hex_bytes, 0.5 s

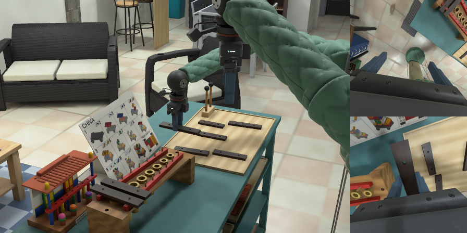R 10 821 1737, 0 100 1, 45 -1 89, 35. L 124 367 980, 0 100 0, 7 0 100, 110. Base. Camera 1003, 0 41 91, 100 0 0

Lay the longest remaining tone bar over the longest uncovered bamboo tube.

7942126F780C7F082CFD18007EF803800800800000800800800
